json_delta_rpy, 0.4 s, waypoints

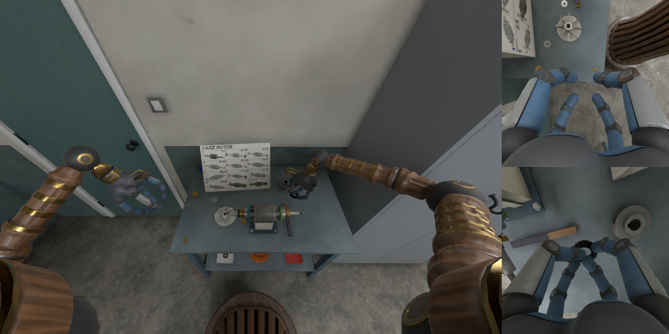R 679 -260 92, 1 19 -98, 51 -84 -16, 0, tips 0 -12 170, 28 1 179, 0 5 167, -28 -1 179. L 494 399 285, 0 -42 -91, -67 -67 31, 48, tips 0 34 179, 34 0 179, 0 -34 179, -34 0 179. Base. Head 0 46. Camera 117 1 895, 69 0 -72, 0 -100 0

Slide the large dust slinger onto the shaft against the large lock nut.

{"right": {"position": {"x": -27.9, "y": -5.0, "z": 27.2}, "rotation": {"roll": 16.9, "pitch": -0.2, "yaw": 0.4}, "thumb": {"thumb_x": 0.0, "thumb_y": -2.3, "thumb_z": 1.6}, "index": {"index_x": -23.0, "index_y": -1.0, "index_z": -12.5}, "middle": {"middle_x": 0.1, "middle_y": 2.8, "middle_z": 2.4}, "ring": {"ring_x": 24.0, "ring_y": 1.0, "ring_z": -12.5}}, "left": {"position": {"x": 0.3, "y": -0.5, "z": -0.1}, "rotation": {"roll": 0.1, "pitch": 0.0, "yaw": 0.0}, "index": {"index_x": -0.2, "index_y": 0.3, "index_z": 0.2}, "middle": {"middle_x": 0.0, "middle_y": -0.4, "middle_z": 0.1}, "ring": {"ring_x": -0.3, "ring_y": -0.1, "ring_z": 0.1}}, "base": {"forward": -0.1, "left": 0.0, "turn_left": 0.0}, "head": {"pan": -0.1, "tilt": 0.2}}
